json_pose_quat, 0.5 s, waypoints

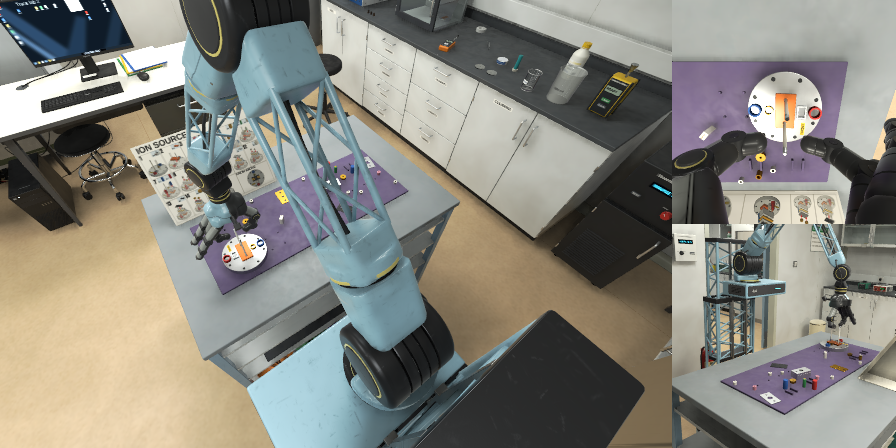R 642 84 123, 1 0 -100, 8 100 0, 40, tips 0 -33 158, 30 124 157, 0 30 160, -30 123 159. Base. Camera 0 160 913, 49 -36 -80, -59 -81 0
{"arm": {"position": [0.642, 0.084, 0.123], "rotation": [0.003, 0.038, 0.999, 0.001], "gripper": 0.040, "thumb": [0.000, -0.033, 0.158], "index": [0.030, 0.124, 0.157], "middle": [0.000, 0.030, 0.160], "ring": [-0.030, 0.123, 0.159]}, "base": [0.000, 0.000, 0.000]}

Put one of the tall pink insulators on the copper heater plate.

{"arm": {"position": [0.647, -0.016, 0.155], "rotation": [-0.001, 0.152, 0.988, 0.002], "gripper": 0.026, "thumb": [0.000, -0.027, 0.158], "middle": [0.000, 0.023, 0.161], "ring": [-0.030, 0.124, 0.157]}, "base": [0.000, 0.000, 0.001]}
